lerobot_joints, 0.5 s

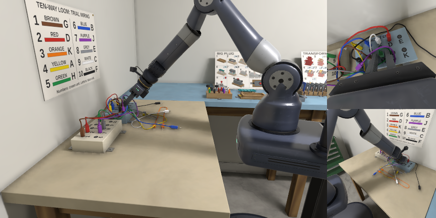R joints 9 50 84 72 16 -87, 685 -41 70, 67 16 -73, 23 -97 -1, 24. Torso joints 534. Base. Camera 193 771 349, 33 -89 -32, -94 -35 -1
{"j1.pos": 9.2, "j2.pos": 49.9, "j3.pos": 83.8, "j4.pos": 71.6, "j5.pos": 16.2, "j6.pos": -87.2, "grip.pos": 22, "t1.pos": 534.5, "forward.pos": 0.0, "left.pos": 0.0, "turn_left.pos": 0.0}

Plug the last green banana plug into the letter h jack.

{"j1.pos": 11.7, "j2.pos": 42.8, "j3.pos": 87.4, "j4.pos": 65.7, "j5.pos": 22.7, "j6.pos": -73.3, "grip.pos": 22, "t1.pos": 534.4, "forward.pos": -0.1, "left.pos": 0.0, "turn_left.pos": 0.0}
